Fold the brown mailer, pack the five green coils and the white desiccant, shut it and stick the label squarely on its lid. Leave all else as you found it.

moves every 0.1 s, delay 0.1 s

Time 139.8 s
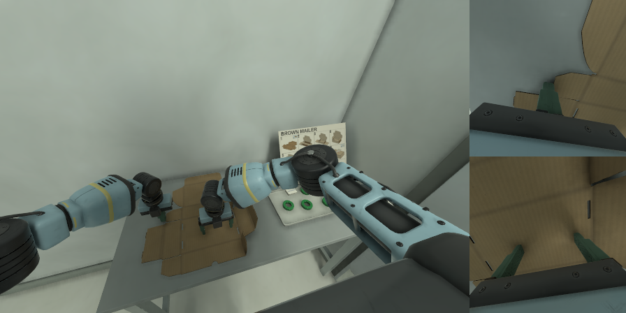C536 R483654333500600500597500525100e550562322 L424653344499600500597501526000e400570277 E485537

L514478504500500498500
L522478506501500494500
L527483508502500491500
L530493508503500489500
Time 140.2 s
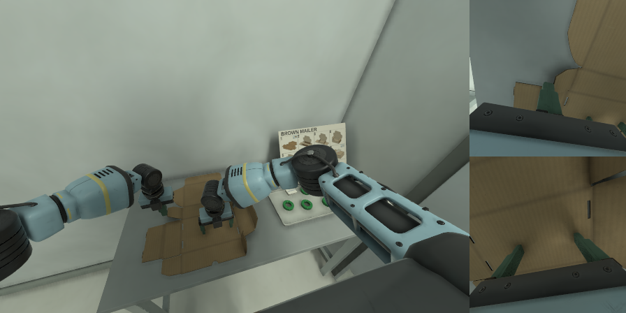C536 R483654334500600500597500525100e550563322 L429644345502600500596498526000e399565278 E485537

L530503508503500488500
L530506508503500487500
L529508509503500487500
L526515508503500487500
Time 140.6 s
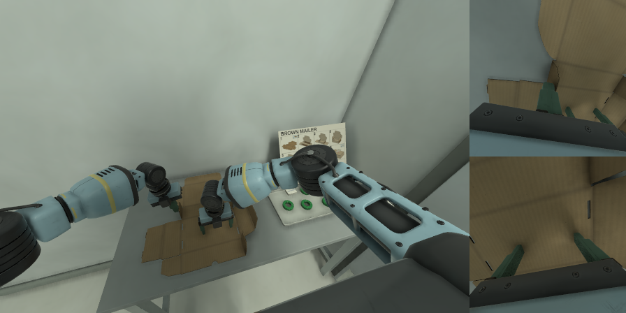C536 R483654333500600500597500525100e550562322 L441643348518598505595481526000e401569278 E485537

L523520507504500488500
L516522505502500492500
L510520503e512510502
L505514502
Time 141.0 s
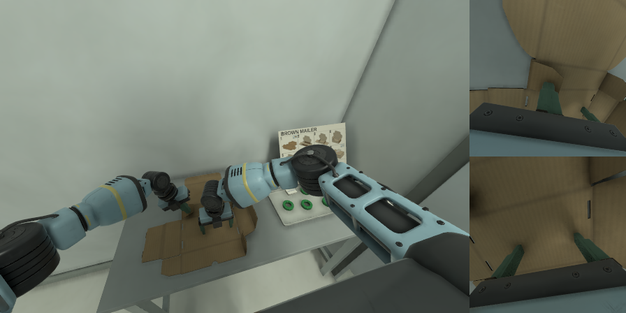C536 R483654333500600500597500525100e550562322 L451650351534594509591465524000e405577278 E485537

L502507501
hold
L501504499
L499492489
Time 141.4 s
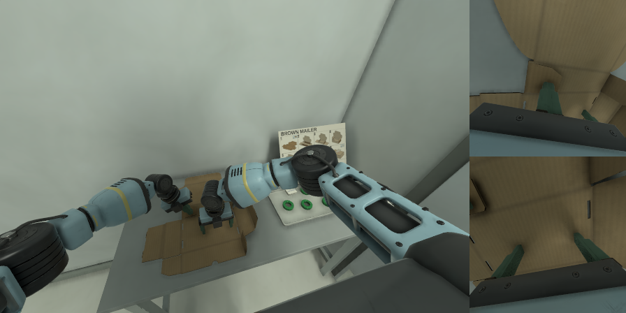C536 R483654334500600501597500525100e550563322 L452653352534594509590465524000e407577279 E485537

L495479476
L489479465
L485488459
L483497455498500505500e465487476
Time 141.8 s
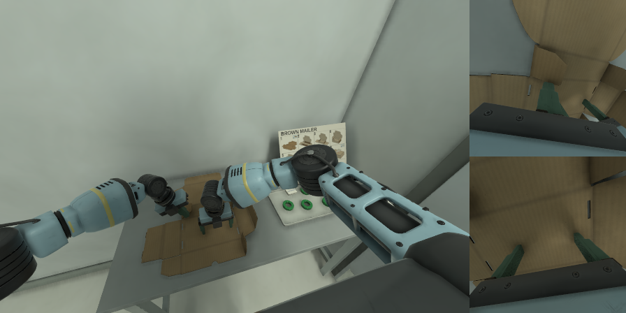C536 R483654333500600500597500525100e550562322 L450646342534594509590465524000e395574273 E485537

L481499454497500510500e473484482
L481500455496500513500e479485485
L480501454495500514500e483488486
L480500454495500515500e485489487
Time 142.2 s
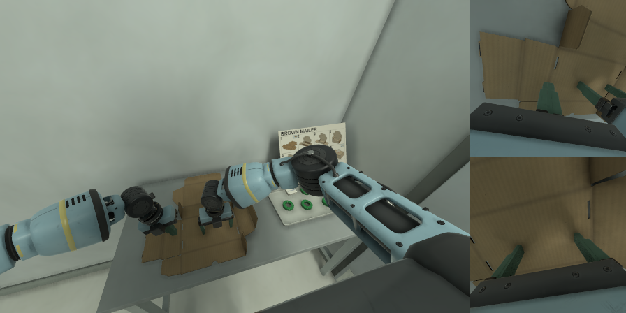C536 R483654333500600500597500525100e550562322 L443645323522597506594477525000e383568264 E485537

L480502456496500514500e488492488
L483511462497500511500e491499490
L487520471497500508500e495505492
L494521483
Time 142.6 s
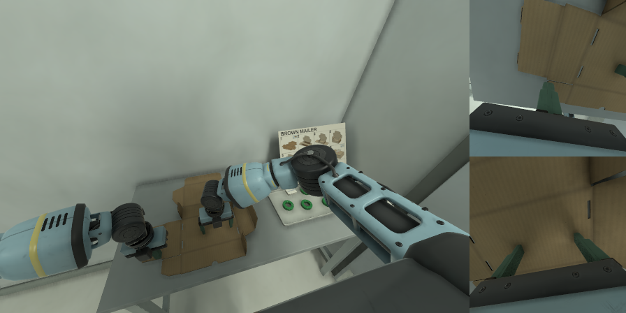C536 R483654333500600500597500525100e550562322 L435647304503600502597497526000e377565259 E485537

L499516495
L501512500
L502508502
L506504503
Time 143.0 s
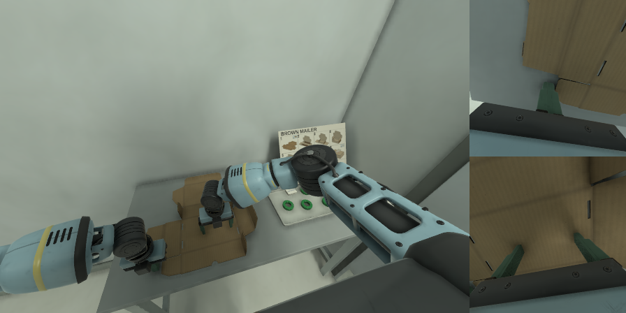C536 R483654333500600500597500525100e550563322 L434655300500600500597500526000e378569258 E485537

L510502504
L508501503
hold
hold
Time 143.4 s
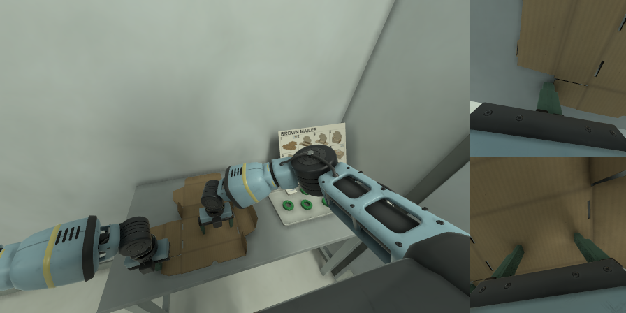C536 R483654334500600500597500525100e550563322 L436655301499600499596501526000e380570260 E485537

L503501502
L502501501
L502498501
L502494501
L503489502
